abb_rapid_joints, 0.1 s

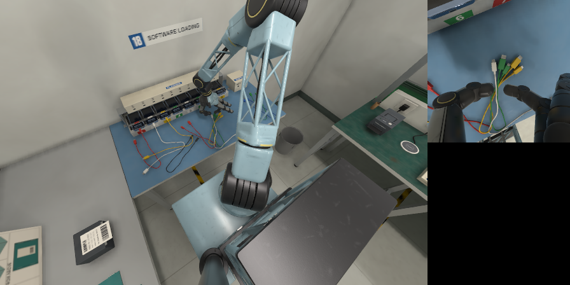R joints 48 41 36 116 -53 44 142, 587 -242 860, -8 -17 -98, -46 -87 19, 17, tips 0 -21 158, 30 122 159, 0 19 160, -30 125 157. Torso joints 494. Base. Camera -4 164 1631, 44 -31 -85, -57 -82 0
MoveAbsJ [48.1,41.3,35.8,115.7,-52.6,43.9,142.4], vmax, fine, tool0;
g_MoveTo 17.1;
Set_thumb [0.0,-21.2,158.1];
Set_index [30.3,122.2,159.2];
Set_middle [0.0,19.2,160.1];
Set_ring [-30.3,124.8,156.8];
Set_torso [493.9];
Set_base [0.0,0.0,0.0];

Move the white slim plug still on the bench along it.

MoveAbsJ [46.5,43.3,33.5,115.2,-54.0,42.3,144.5], vmax, fine, tool0;
g_MoveTo 16.9;
Set_thumb [0.0,-21.4,158.4];
Set_index [30.3,125.1,156.5];
Set_middle [0.0,19.1,160.2];
Set_ring [-30.3,124.7,157.3];
